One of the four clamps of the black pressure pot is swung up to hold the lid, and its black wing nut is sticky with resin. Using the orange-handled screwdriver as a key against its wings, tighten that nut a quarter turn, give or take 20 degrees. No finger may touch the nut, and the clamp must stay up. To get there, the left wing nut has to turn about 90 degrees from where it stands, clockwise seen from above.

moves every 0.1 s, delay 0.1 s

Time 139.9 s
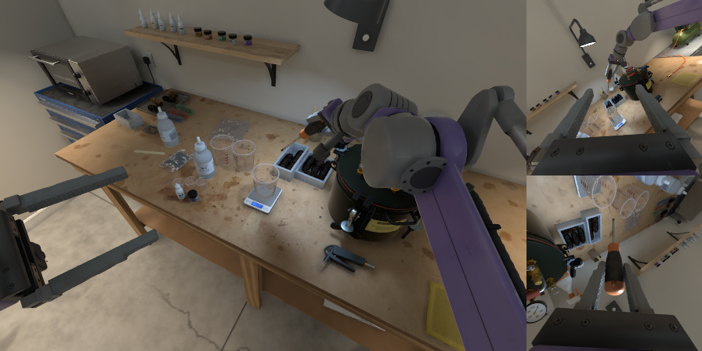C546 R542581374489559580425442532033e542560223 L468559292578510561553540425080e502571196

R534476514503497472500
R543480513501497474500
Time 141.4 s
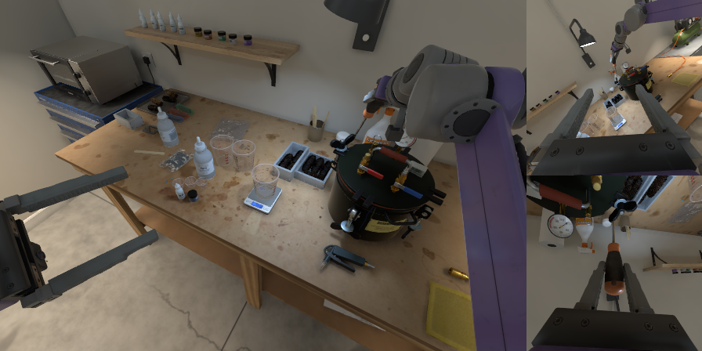C546 R576573380513557581404486526033e538559234 L468559292578510561553540425080e502571196

R501500516
R501500524
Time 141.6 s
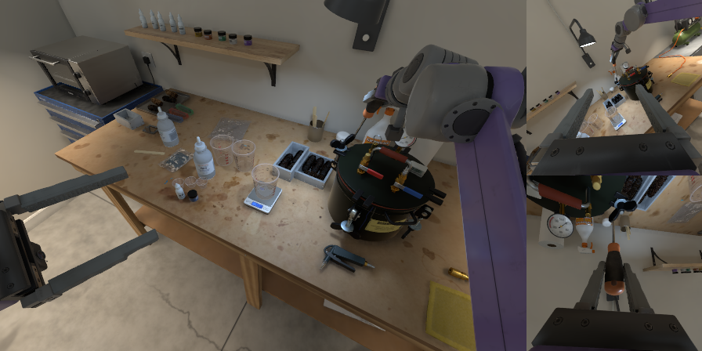C546 R576573383513557581404486526033e539559237 L468559292578510561553540426080e502571196

R501501528
R501506525
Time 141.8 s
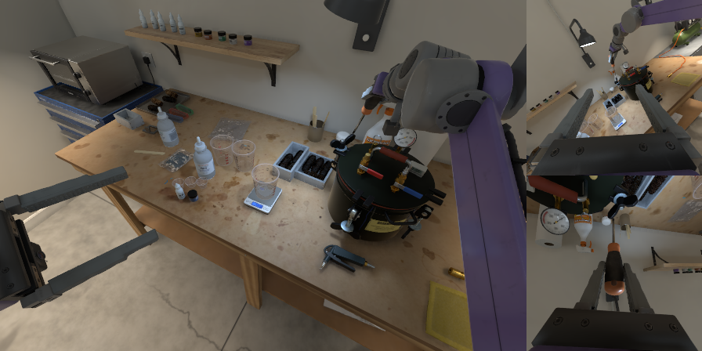C546 R576573388513558581404486526033e541558243 L468559292578510561553540426080e502571196

R500512518
R500516509
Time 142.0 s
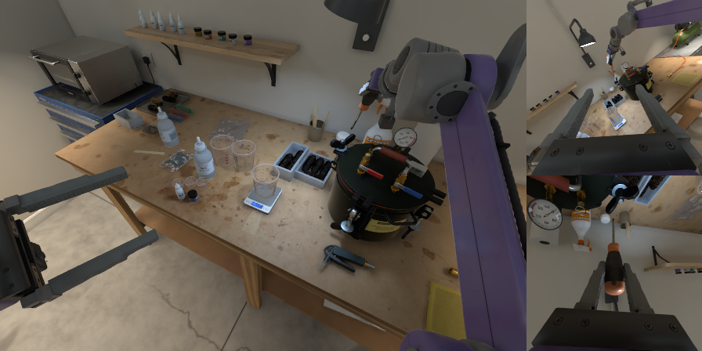C546 R577574393513558581404486526033e542558246 L468559292578510561553540425080e502571195

R500517502
R501516497
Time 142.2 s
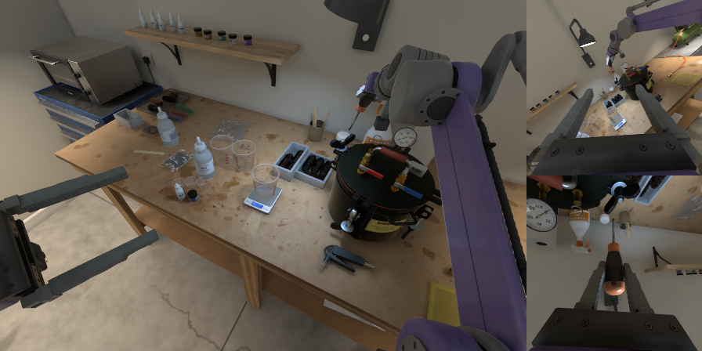C546 R577578395513557581404486526033e542558245 L468559292578510561553540426080e502571196

R502513495
R503507493
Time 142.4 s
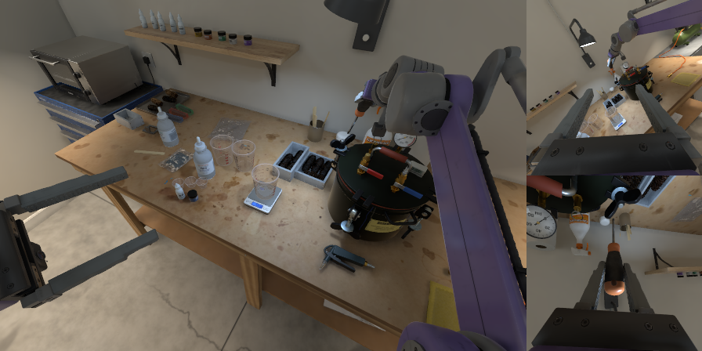C546 R577581394513557581404486526033e542558245 L468559292578510561553540425080e502571196

R504502492
R505500491
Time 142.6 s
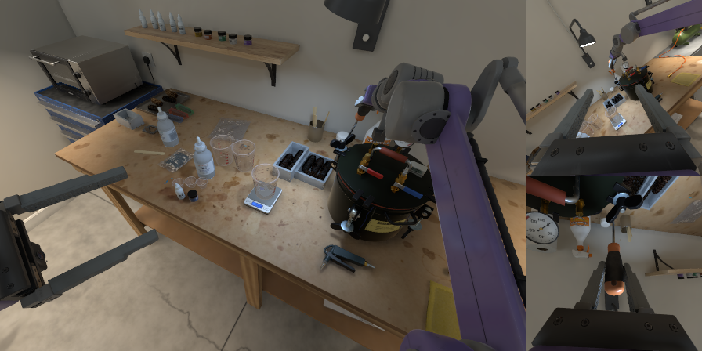C546 R578583392513557581404486526033e541558243 L468559292578510561553540425080e502571196

R506500490
R505500489
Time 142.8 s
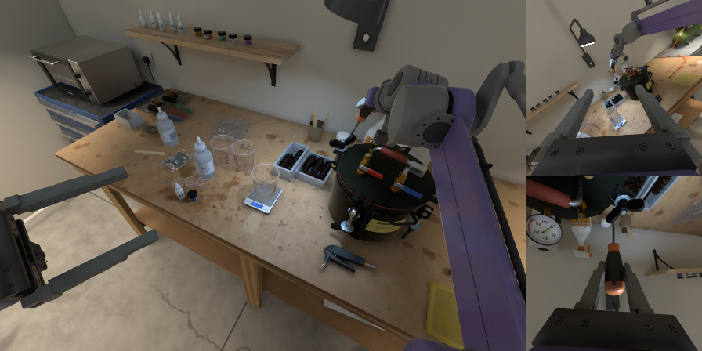C546 R579583391513557581404485526033e541558241 L468559292578510561553540425080e502571196

R503500489
R502500489
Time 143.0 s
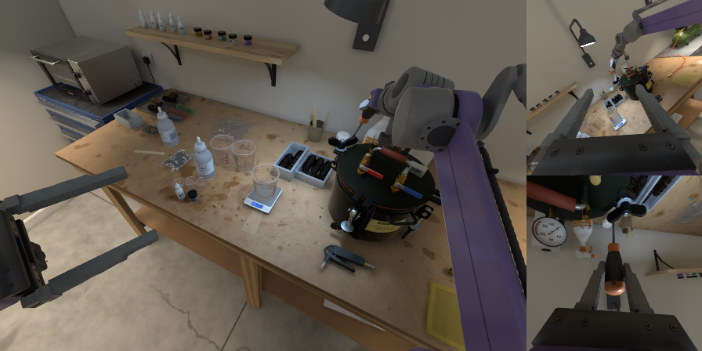C546 R579583388513557581404486526033e540558239 L468559292578510561553540425080e502571196

R501500489
R499500489
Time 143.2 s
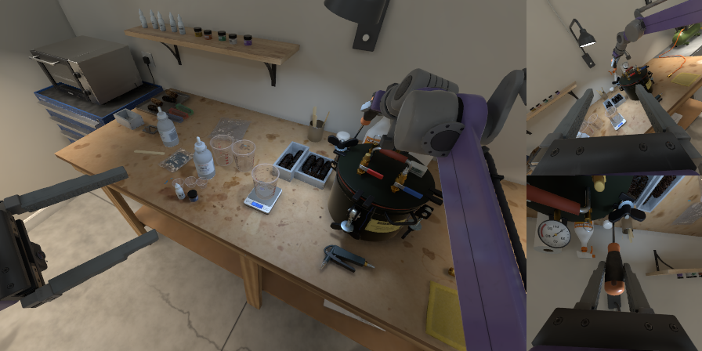C546 R580583386513557581404486526033e539559237 L468559292578510561553540425080e502571196

R498500489
R496500490
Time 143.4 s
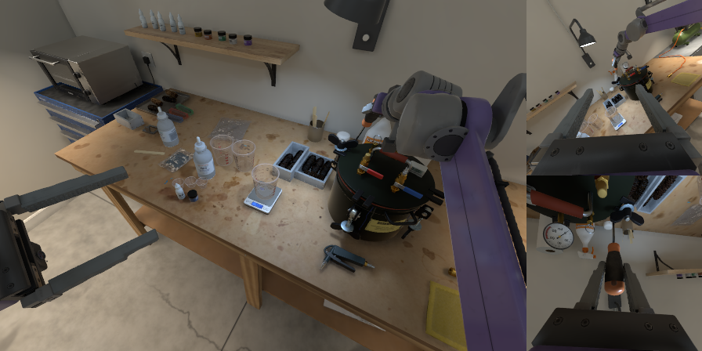C546 R580583384514557581404486526033e539559236 L468559292578510561553540425080e502571196

R495499491
R494499492499499501500
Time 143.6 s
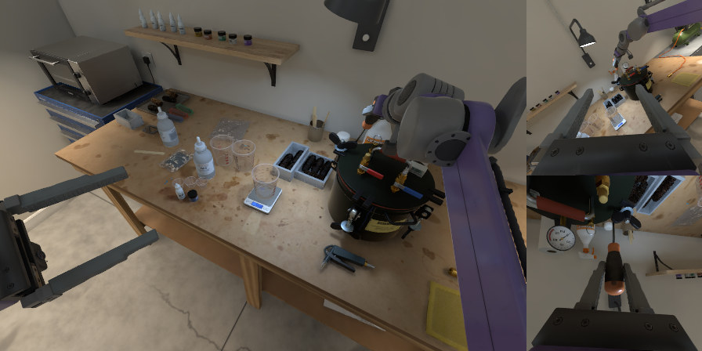C546 R579583382514557581404486526033e538559233 L468559292578510561553540425080e502571196

R494500493
hold
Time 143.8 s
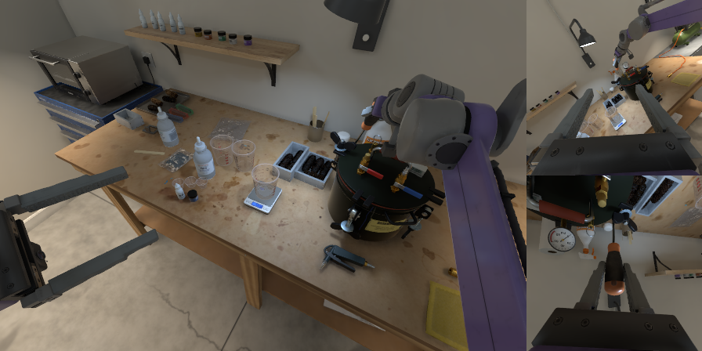C546 R578583381513557581404486526033e537559233 L468559292578510561553540425080e502571196

R499500498
hold
